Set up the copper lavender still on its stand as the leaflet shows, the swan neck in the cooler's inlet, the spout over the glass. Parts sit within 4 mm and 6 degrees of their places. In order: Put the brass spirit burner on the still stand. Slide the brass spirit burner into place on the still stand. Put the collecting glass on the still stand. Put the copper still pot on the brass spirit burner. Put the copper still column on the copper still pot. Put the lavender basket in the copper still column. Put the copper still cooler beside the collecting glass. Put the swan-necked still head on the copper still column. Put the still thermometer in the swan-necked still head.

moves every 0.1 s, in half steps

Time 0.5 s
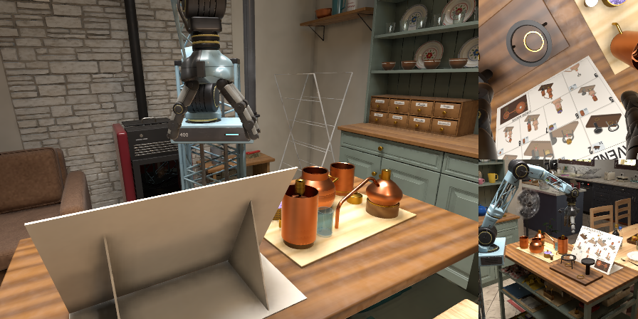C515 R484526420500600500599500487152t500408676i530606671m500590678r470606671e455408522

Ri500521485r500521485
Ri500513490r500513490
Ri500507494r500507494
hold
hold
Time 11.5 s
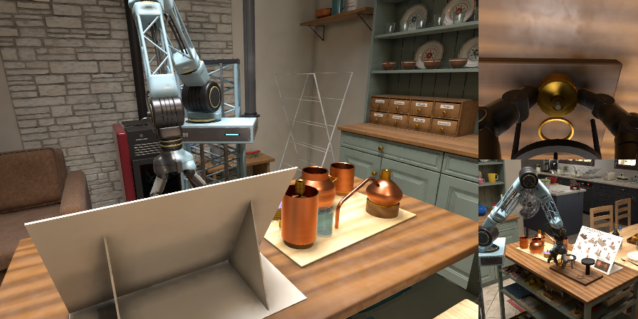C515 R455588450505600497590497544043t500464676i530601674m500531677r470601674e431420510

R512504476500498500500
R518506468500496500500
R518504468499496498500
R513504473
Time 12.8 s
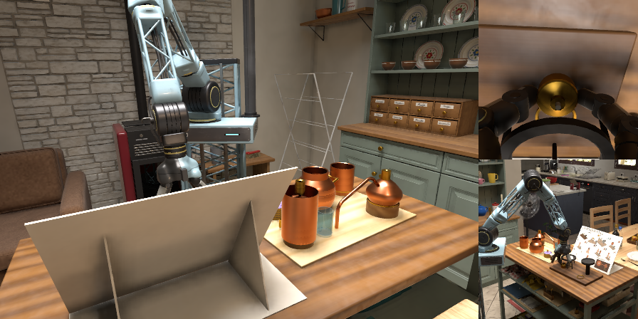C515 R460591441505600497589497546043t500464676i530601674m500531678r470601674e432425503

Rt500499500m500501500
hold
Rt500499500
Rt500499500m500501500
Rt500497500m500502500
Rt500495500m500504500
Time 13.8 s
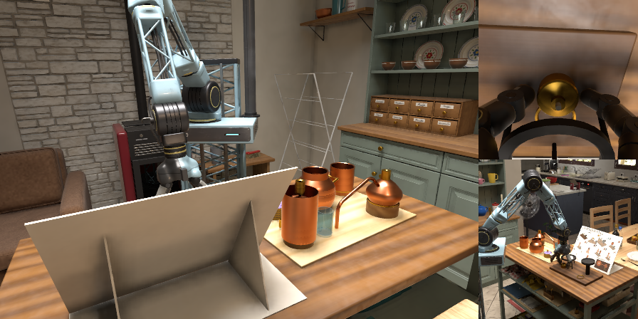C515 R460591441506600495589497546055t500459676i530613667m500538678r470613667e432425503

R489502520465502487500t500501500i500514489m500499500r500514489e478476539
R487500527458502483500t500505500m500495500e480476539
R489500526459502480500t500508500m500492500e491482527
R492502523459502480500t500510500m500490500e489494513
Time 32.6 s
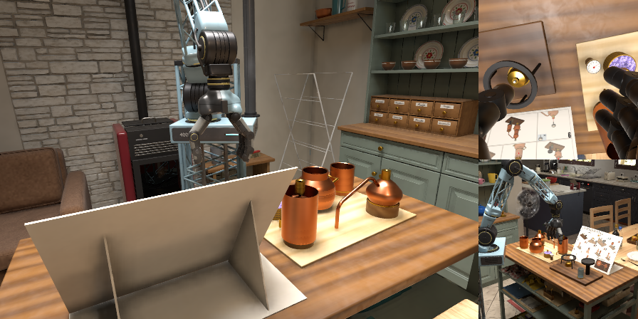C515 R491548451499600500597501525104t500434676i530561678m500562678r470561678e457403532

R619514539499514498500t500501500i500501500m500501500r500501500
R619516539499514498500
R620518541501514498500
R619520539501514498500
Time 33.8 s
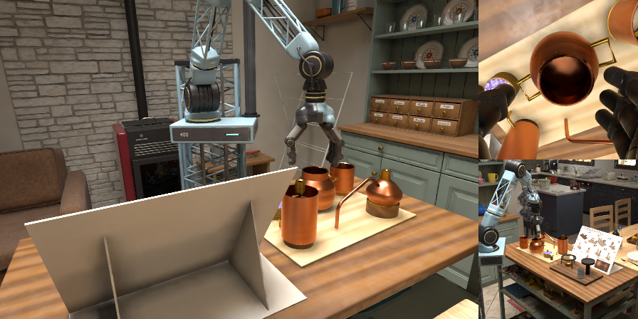C515 R559561475500600500600500501104t500435676i530562678m500562678r470562678e489412522

R512502505
hold
hold
hold
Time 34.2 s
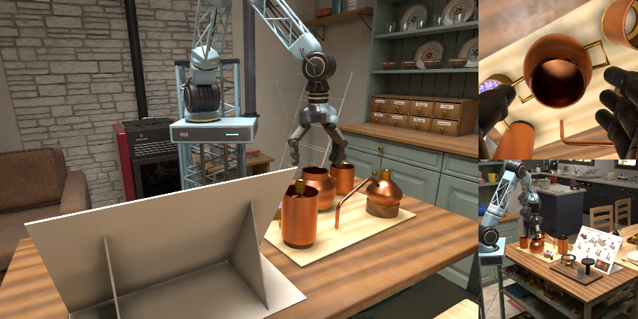C515 R561561475500600500600500501104t500435676i530562678m500562678r470562678e490412522

R500514500
R501528498
R501540498
R500542500t500502500i500499500m500499500r500499500
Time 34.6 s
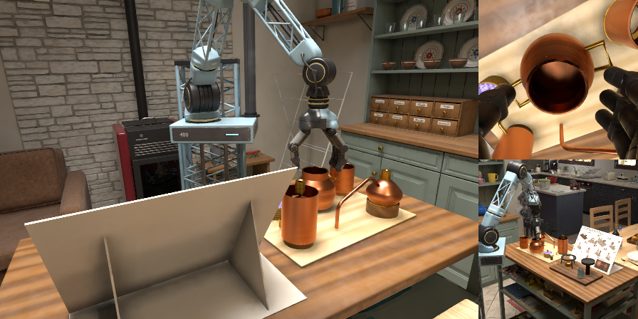C515 R561566475500600500600500502104t500435676i530562678m500563678r470562678e492414519

R499536502t500505500i500495500m500495500r500496500
R500526500
Rm500496500r500496500
R498502501t500504500i500498500
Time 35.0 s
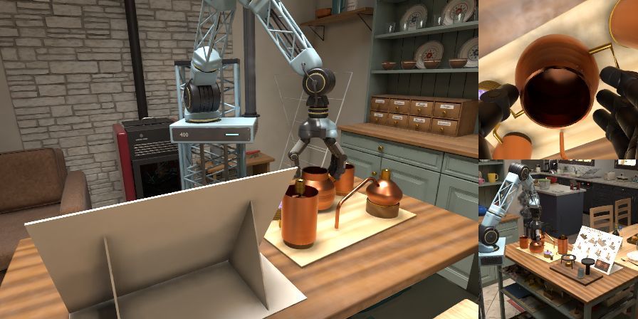C515 R561572475500600500600500502096t500439676i530558678m500558678r470558678e495417516

Rt500498500i500499500r500499500
Rt500501500i500496500m500496500r500496500
Rt500504500i500493500m500493500r500493500
R500500500t500509500i500490500m500490500r500490500
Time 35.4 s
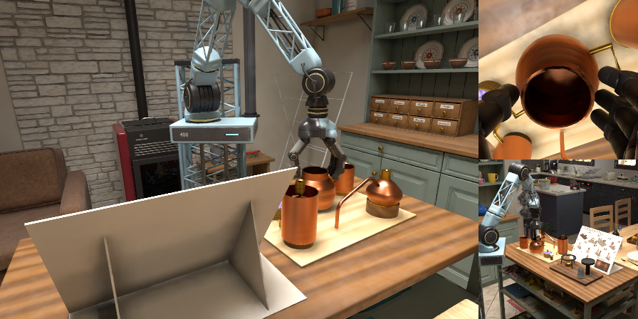C515 R561572475500600500600500502090t500441676i530554678m500554678r470554678e494417516

Rt500511500i500489500m500489500r500489500
Rt500509500i500489500m500488500r500489500
Rt500498500i500489500m500501500r500489500
Ri500490500r500489500
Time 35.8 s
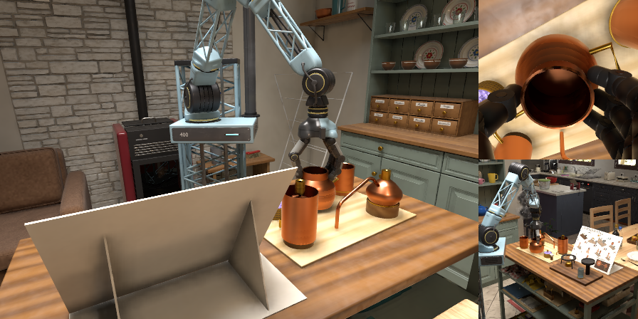C515 R561572475501600500600499502080t500446676i530541678m500549679r470541678e494417516

Rt500510499i500498499m500495499r500498499
Rt500521498i500496499m500489499r500497499
Rt500528495i500492498m500486498r500493498
R500494500i500490498r500491498
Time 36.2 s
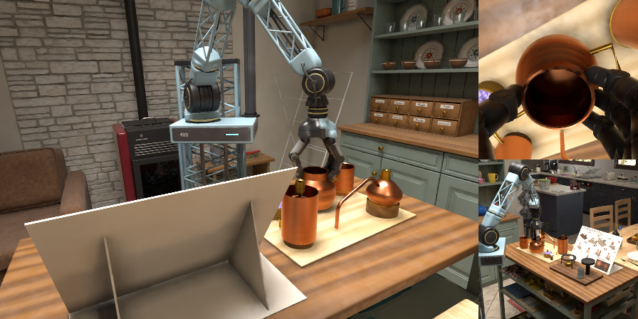C515 R561572475501600500600499502077t500449676i530540678m500550678r470539678e494417516

R500484500t500526495i500487498m500482498r500488498
R500470500m500481498
R500454500
R500448500
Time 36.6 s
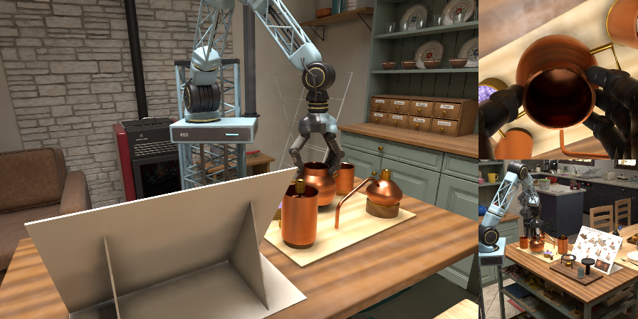C515 R561567475501600500600499502077t500450676i530540678m500550678r470539678e492414519

R500456500
R498472501
R500488500
hold
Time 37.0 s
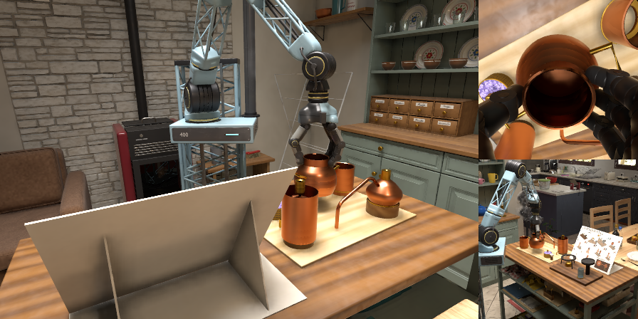C515 R561561475501600500600499502077t500450676i530540678m500550678r470539678e490412522

hold
hold
R483490499
R463482494
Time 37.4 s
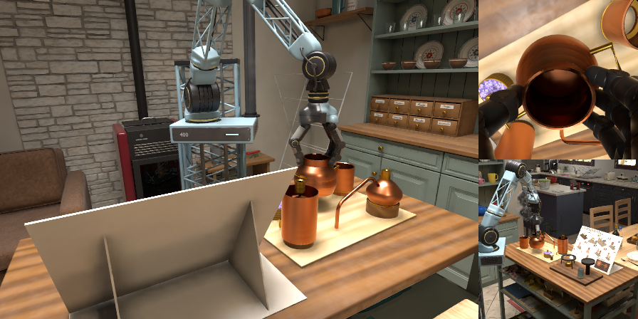C515 R560561475500600500600500502077t500450676i530540678m500550678r470539678e489412522

R437472489
R417466484
R400462476
R388462471501502502500
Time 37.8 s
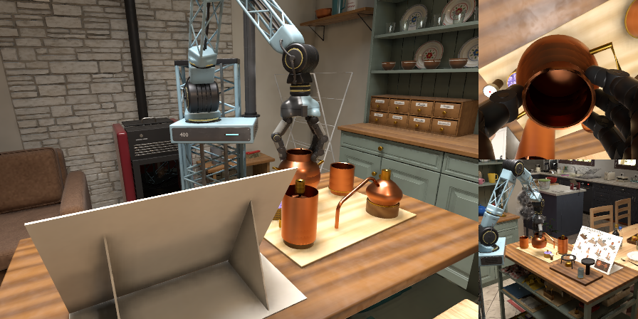C515 R544554471501600500600499502077t500450676i530540678m500550678r470539678e479406528

R383462466
R383466462500504500500
R384470458
R383476454
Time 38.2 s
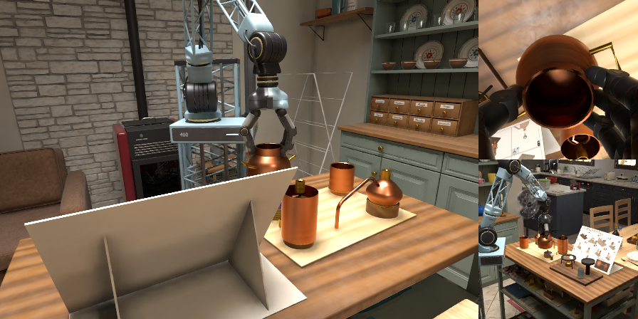C515 R522548464501600500600499500077t500450676i530539678m500550678r470539678e468402535

R386478449501502502500
R389482444501504502500
R390488441
R391492437498504501500
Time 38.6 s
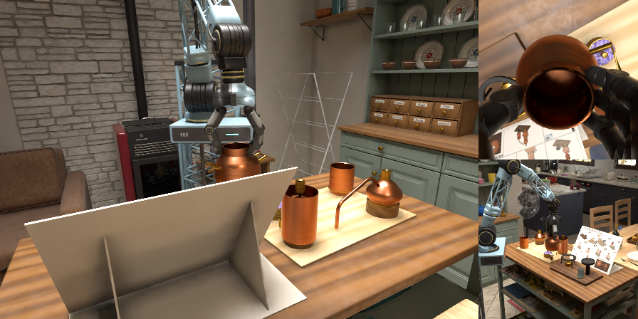C515 R495544451501600500600499498077t500450676i530539678m500550678r470539678e460402535

R394496432
R398498431
R409504434501502502500
R424506442
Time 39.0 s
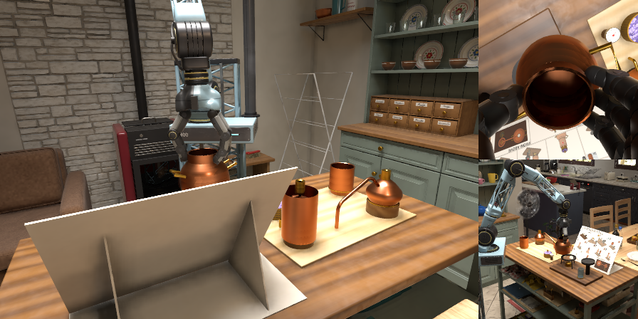C515 R474544437502600500600498496077t500450676i530539678m500550678r470539678e452406527

R444504457
R463502473
R484500486
R496498495
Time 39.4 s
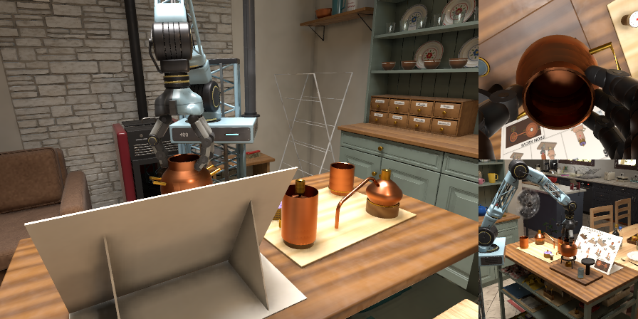C515 R465546430501600500600499496077t500450676i530539678m500550678r470539678e448408522

hold
hold
hold
hold
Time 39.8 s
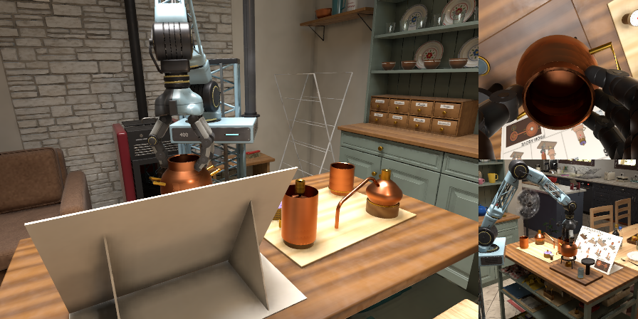C515 R465546430501600500600499496077t500450676i530539678m500549678r470539678e449408523

R501508502
R501518502500502500500
R501522502
R500520500
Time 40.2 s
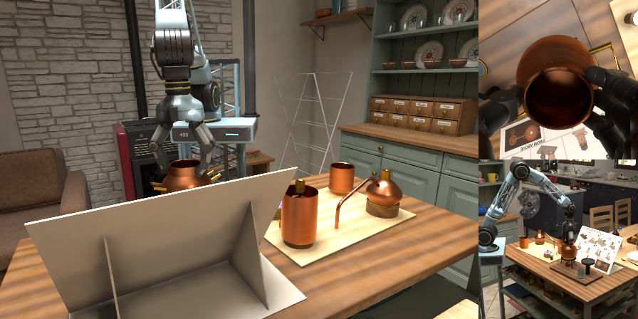C515 R465550430501600500600499495077t500450676i530539678m500549678r470539678e449409521

R499516502
R499514502
hold
R500500500
hold
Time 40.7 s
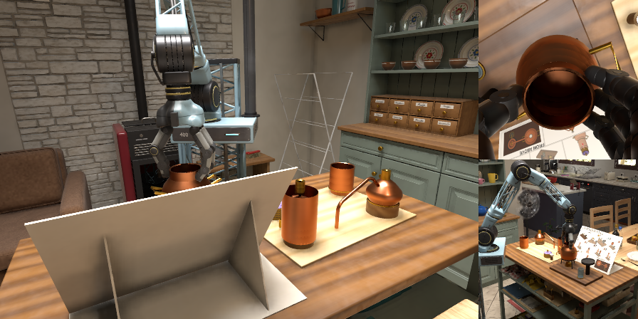C515 R465552430501600500600499495077t500450676i530539678m500550678r470539678e448410519

hold
R500502500t500513499i500494499m500491500r500493499
Rt500499500i500499500m500499500r500499500
Ri500501500m500501500r500501500
hold
Rt500501500i500501500m500501500r500501500
Rt500499500i500501500m500501500r500501500
Rt500496500i500506500m500505500r500505500
Rt500491500i500514500m500508500r500514500
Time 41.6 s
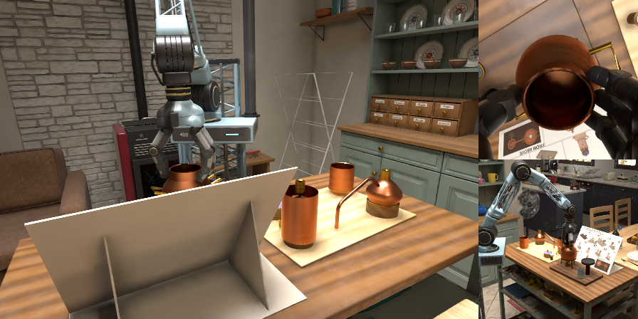C515 R465553430501600500600499495086t500445676i530544678m500554678r470544678e448410519

Rt500489500i500519500m500510500r500517500
Rt500493500i500513500m500506500
Rt500498500i500505500m500502500r500506500
Rt500501500m500499500
Rm500498500
hold
Rt500501500m500498500
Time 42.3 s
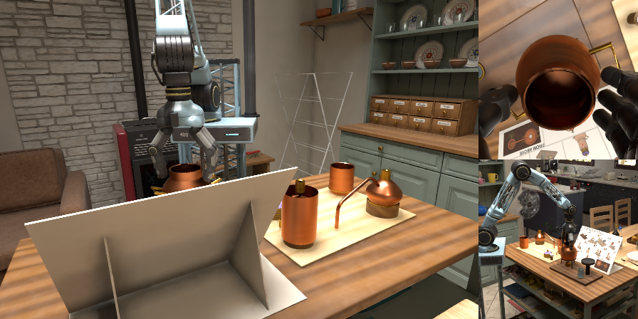C515 R465553430501600500600499495098t500439676i530559678m500560678r470559678e448410519

hold
hold
R500484500
R500466500
R505454505
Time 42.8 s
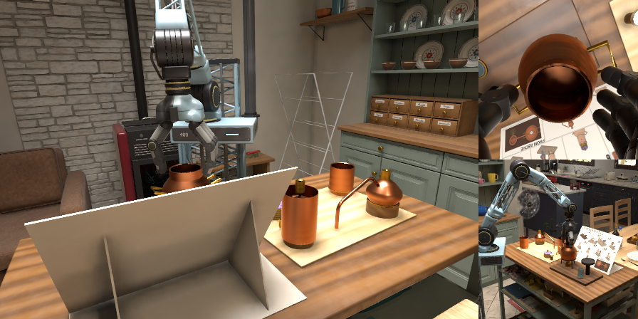C515 R465548430501600500600499495097t500439676i530559678m500559678r470559678e449409521

R517454510t500498500i500502500m500502500r500502500
R541464520t500497500i500503500m500503500r500503500
R564476534
R588488548500502500500
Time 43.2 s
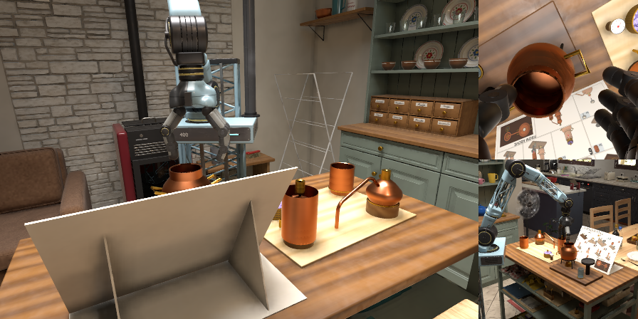C515 R475541436501600500600499495101t500437676i530561678m500561678r470561678e452406527

R605496556500504500500
R612502560500504500500
R612506560502504499500
R612510560502504499500
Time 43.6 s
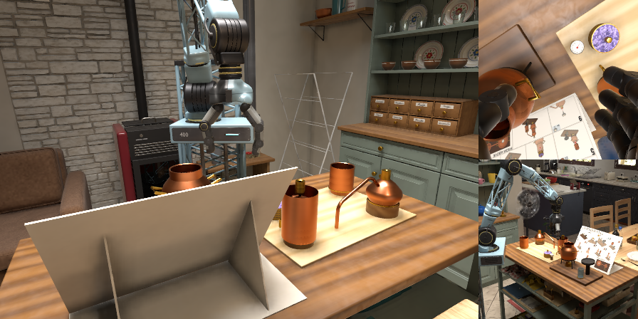C515 R499542448500600500600500491102t500436676i530561678m500561678r470561678e460403533

R612512560500504500500
R612514560500504500500
R613514562502504499500
R612516558501506498500
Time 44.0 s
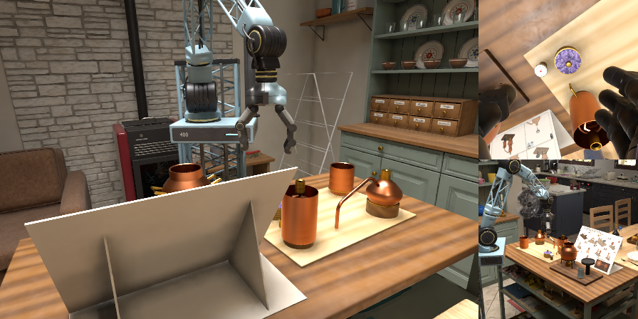C515 R523545461500600500599500488102t500436676i530561678m500561678r470561678e469402534

R612518558499506498500
R610518561499504498500
R610518561502504499500
R610520561502504499500
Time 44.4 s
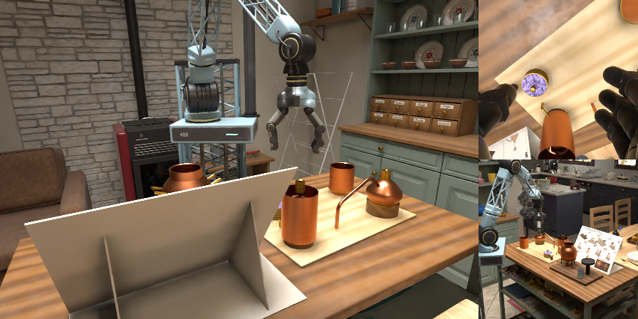C515 R546549474499600500599501484102t500436676i530561678m500561678r470561678e479404533

R612522560499504498500
R612524560499504498500
R610526559499504498500
R609530557499504498500
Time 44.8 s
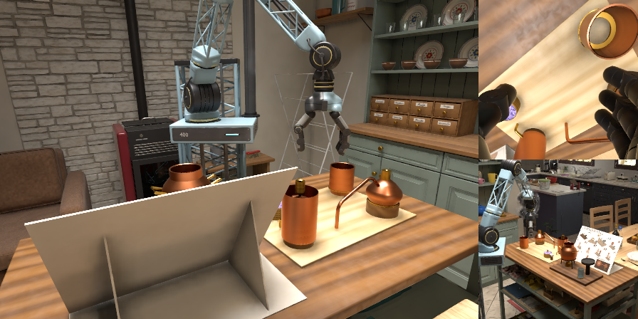C515 R570555487499600500598500481102t500436676i530561678m500561678r470561678e492408530

R605532558
R596536552501502498500
R579540544
R552538529499502498500
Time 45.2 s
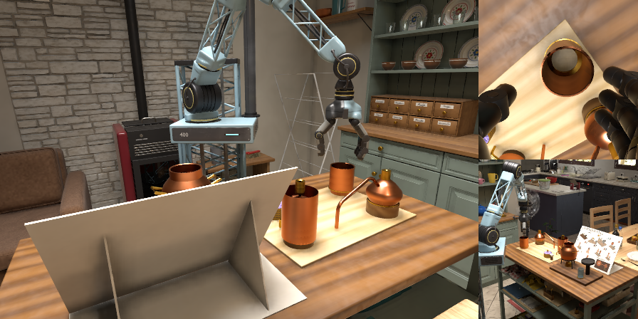C515 R589563497500600500598500479102t500436676i530561678m500561678r470561678e506415527

R529532515
R510518506
hold
hold
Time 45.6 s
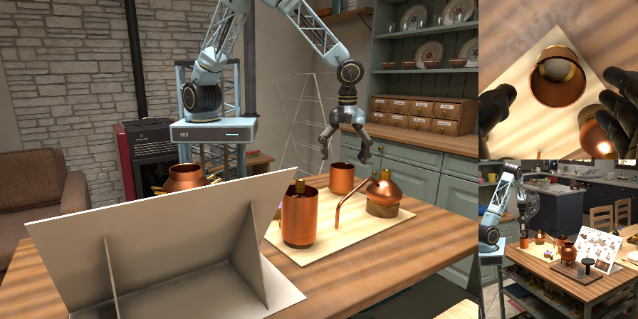C515 R591566499500600500598500479102t500436676i530561678m500561678r470561678e511418526

hold
hold
R500516500
R501532502
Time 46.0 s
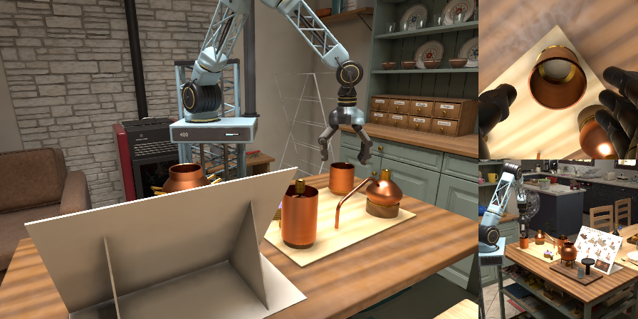C515 R591568499500600500598500479102t500436676i530561678m500561678r470561678e511418526

R501546502
R500548500t500504500i500499500m500499500r500499500
R498540499i500496500m500496500r500496500
R499526498500500500500
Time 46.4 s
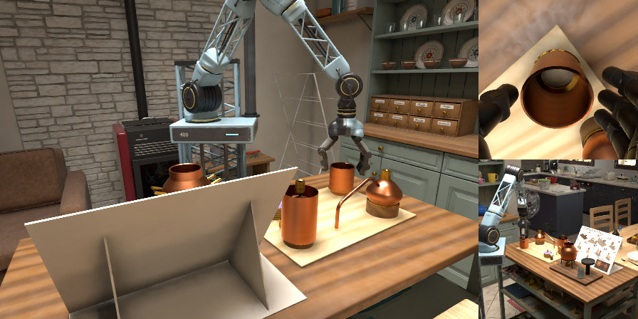C515 R592577499500600500598500479097t500439676i530559678m500559678r470559678e516422522

R498512501i500500499m500499500r500500499
Rt500507500i500498500m500498500r500498500
Rt500501500i500499500
Rt500501500i500498500
Rt500505500i500495500m500495500r500495500
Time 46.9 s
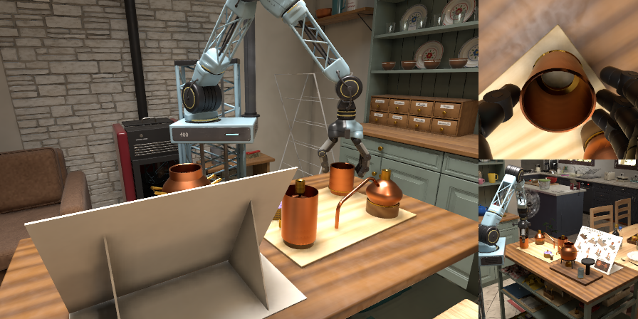C515 R591578499500600500598500479090t500443676i530556678m500556678r470556678e516423522

R500500500t500501500i500497500m500497500r500498500
Rt500503500i500495500m500495500r500495500
Rt500505500i500493500m500493500r500493500
Rt500509500i500490500m500490500r500490500
Rt500501500i500489500m500489500r500489500
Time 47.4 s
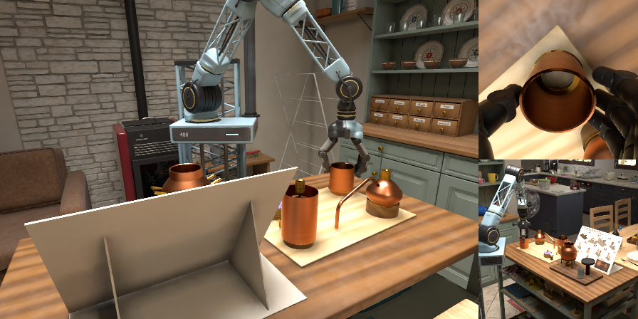C515 R591578499500600500598500479079t500447676i530547678m500550678r470547678e517423522

Rt500499500i500489500m500501500r500489500
Ri500489500r500489500
Rt500507500i500500499m500498500r500500499
Rt500513499i500500499m500493499r500500499
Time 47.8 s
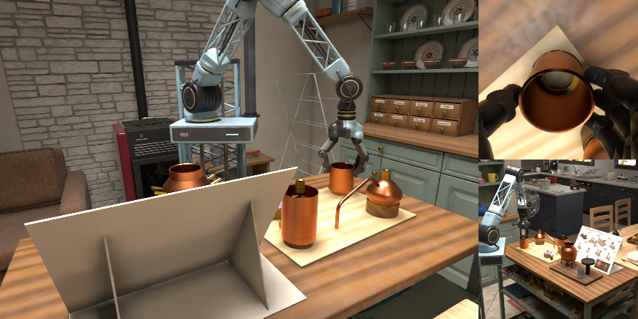C515 R591578499500600500598500479080t500447676i530540678m500550678r470539678e517423522

Rt500518498i500498499m500491499r500498499
R500498500i500495499r500495499
R500490500t500516498i500492499m500488499r500493499
R500478500m500487499
R500462500
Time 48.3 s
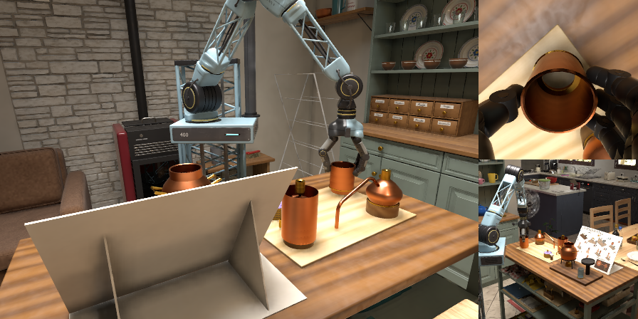C515 R591577499500600500598500479078t500449676i530541678m500550678r470540678e516422522

R501450502
R500454500
R498466501
R498482501
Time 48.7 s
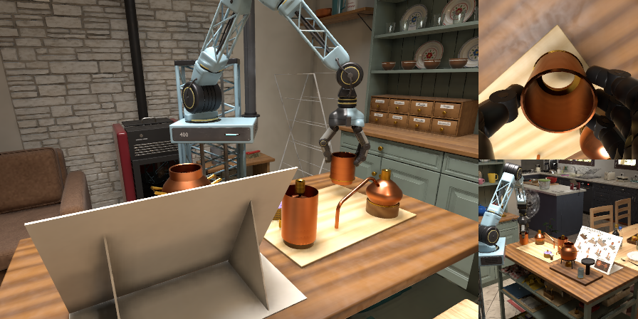C515 R592568499500600500598500479078t500449676i530541678m500550678r470540678e512418525

hold
hold
hold
R493484496
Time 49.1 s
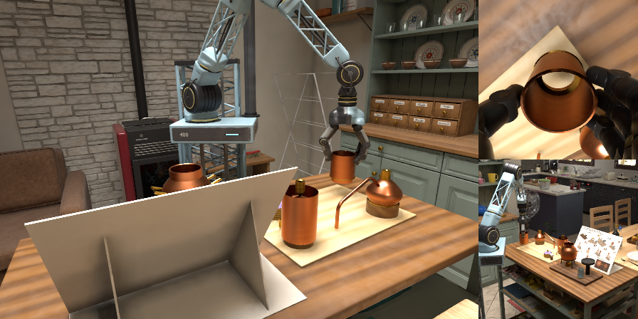C515 R592567499500600500598500479078t500449676i530541678m500550678r470540678e511418526

R481468491
R461454480
R439450469
R422448458
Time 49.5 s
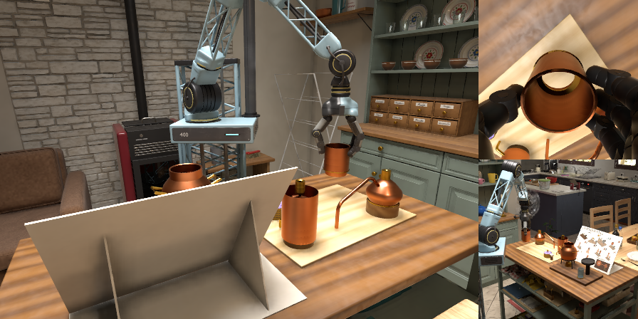C515 R584559495500600500598500479078t500449676i530541678m500550678r470540678e503413528

R407448451
R400450447
R398454446
R399456445501502502500
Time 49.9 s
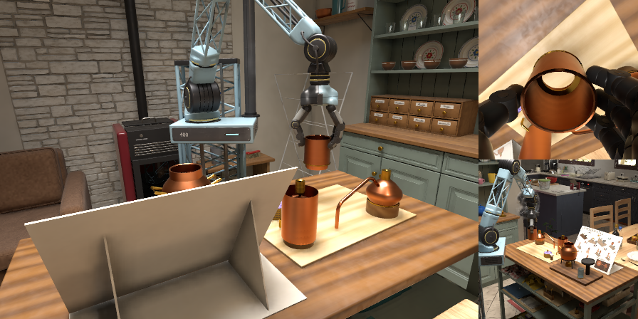C515 R561548482501600500598499479078t500449676i530541678m500550678r470540678e488406533

R398458447
R399460445
R398462446
R398462446500502500500
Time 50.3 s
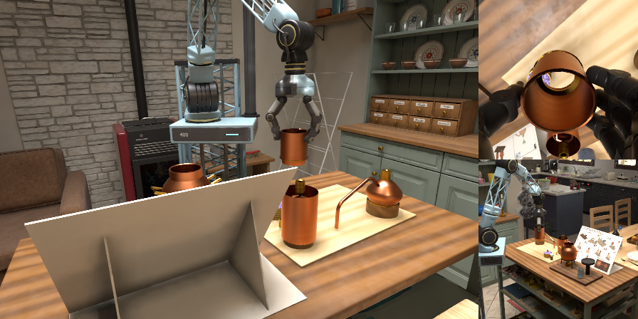C515 R540539471501600500598499478078t500449676i530541678m500550678r470540678e476402538

R398462446
R398462446
R396466446
R397466444501502502500
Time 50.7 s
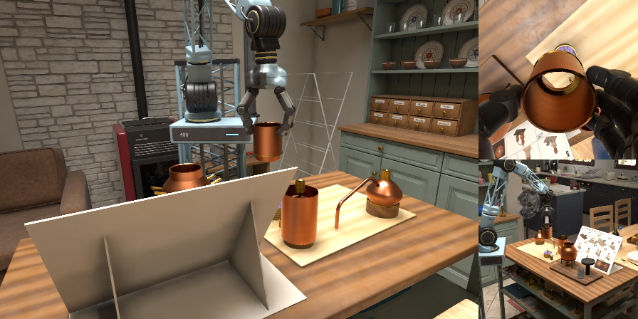C515 R518532459501600500597499477078t500449676i530541678m500550678r470540678e468399543

R397466444
R397466444
R395468444
R396470446498502501500
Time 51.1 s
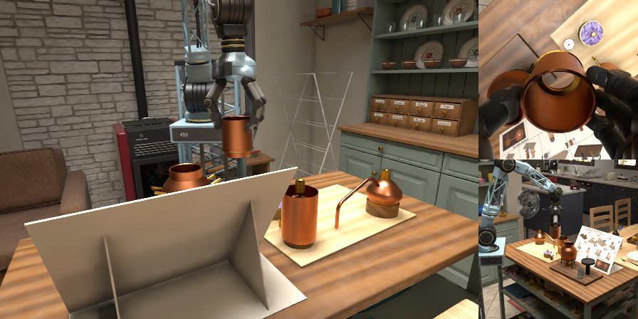C515 R496525447501600500597499477078t500449676i530541678m500550678r470540678e463399543

R395474444
R396476446
R399482445
R412490452
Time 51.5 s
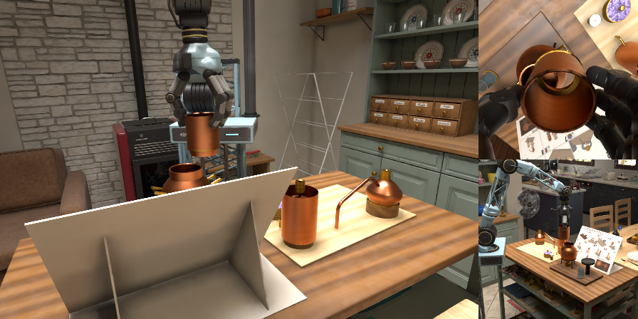C515 R474521435501600500597499476078t500449676i530541678m500550678r470540678e457400539

R429500462
R454510476
R473516487
R488514495
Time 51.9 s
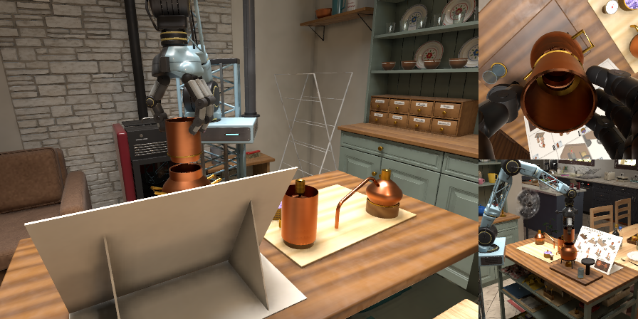C515 R465523430501600500597499476078t500449676i530541678m500550678r470540678e454402534

hold
hold
hold
hold
